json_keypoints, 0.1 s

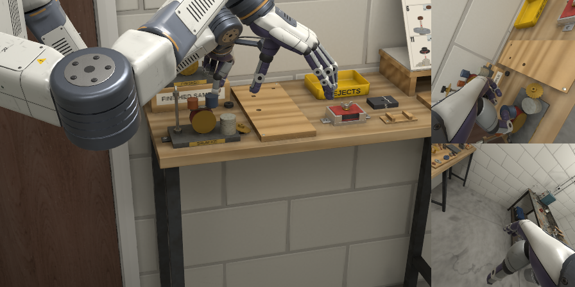R 621 -63 343, 0 0 -100, 100 0 0, 96, tips 15 -12 123, 21 106 124, 4 106 125, -13 107 122, -28 104 102. L 454 448 117, -24 -6 -97, -9 -99 8, 20, tips 16 -22 106, 17 -72 107, 6 -44 74, -10 -40 65, -21 -39 59. Base. Camera 594 -1068 757, -9 88 -46, 100 9 -2
{"right": {"points": [621.1, -63.3, 462.9, 563.3, -63.4, 342.8, 679.3, -63.5, 343.0], "thumb": [15.0, -12.0, 123.1], "index": [21.1, 105.6, 124.2], "middle": [4.0, 106.3, 125.3], "ring": [-12.5, 106.7, 121.6], "little": [-28.1, 104.4, 102.2]}, "left": {"points": [482.3, 454.5, 233.1, 452.2, 427.7, 118.3, 455.9, 467.9, 115.0], "thumb": [16.4, -22.2, 106.2], "index": [16.8, -71.8, 106.9], "middle": [6.2, -43.5, 73.7], "ring": [-9.7, -40.4, 65.4], "little": [-21.1, -39.0, 59.1]}, "base": [0.0, 0.0, 0.000]}

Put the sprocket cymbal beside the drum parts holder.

{"right": {"points": [621.7, -64.0, 462.5, 563.6, -63.9, 342.5, 679.6, -64.0, 342.5], "thumb": [14.9, -12.0, 123.1]}, "left": {"points": [531.3, 472.1, 198.9, 496.2, 441.4, 86.7, 494.9, 479.7, 83.2], "thumb": [16.4, -22.5, 106.9], "index": [16.4, -69.4, 107.8], "middle": [6.0, -43.5, 75.0], "ring": [-9.8, -39.6, 65.8], "little": [-20.7, -39.0, 59.6]}, "base": [0.0, -0.1, 0.000]}
